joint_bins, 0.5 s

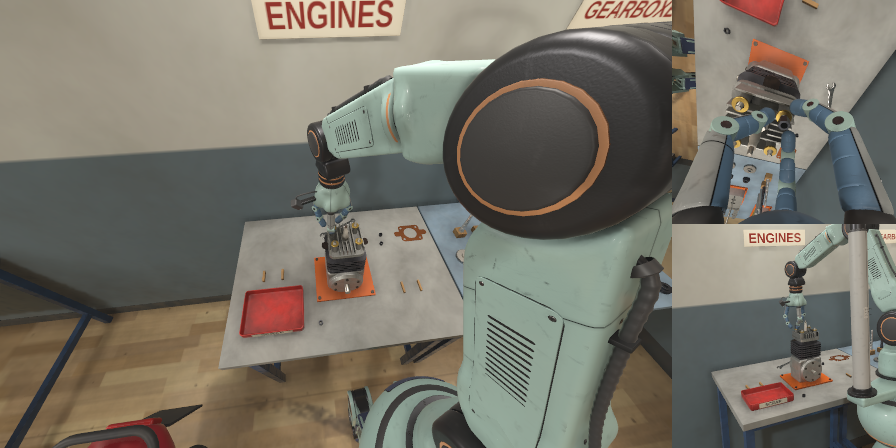R joints -19 16 100 -3 57 32, 447 154 268, 0 0 -100, 98 -20 0, 28, tips 0 -21 148, 25 2 148, -13 14 145. Torso joints 296. Base. Head -8 50. Camera 47 201 743, 64 -9 -77, -14 -99 0

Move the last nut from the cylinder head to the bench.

127 129 128 128 128 114 21 128 134 128 116 133 127 127 124 130 128 128 128 128 128 128
